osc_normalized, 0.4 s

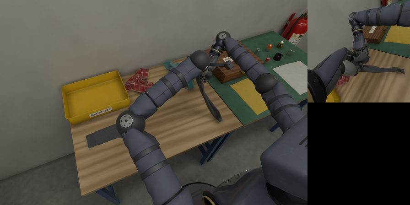R 594 -217 182, -12 23 -97, -44 86 26, 10, tips 15 35 124, 23 59 125, 6 59 125, -10 40 66, -22 39 60. L 533 -126 291, -3 -11 -99, -78 62 -5, 7, tips 21 -48 121, 23 -93 128, 5 -47 126, -10 -43 56, -22 -42 51. Base. Camera 113 302 875, 54 -24 -81, -42 -91 -1

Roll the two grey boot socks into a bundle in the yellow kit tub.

[-0.067, -0.058, -0.386, 0.032, 0.023, 0.064, 0.80, 0.000, 0.000, 0.000, 0.000, 0.000, 0.000, 0.000, 0.000, 0.000, 0.000, 0.000, 0.000, 0.000, 0.000, 0.000, 0.117, -0.025, -0.018, 0.000, 0.000, 0.000, 1.00, 0.000, 0.010, 0.002, 0.000, -0.006, -0.002, 0.001, -0.009, 0.003, 0.000, 0.000, 0.000, 0.000, 0.000, 0.000, 0.000, 0.000, 0.000]
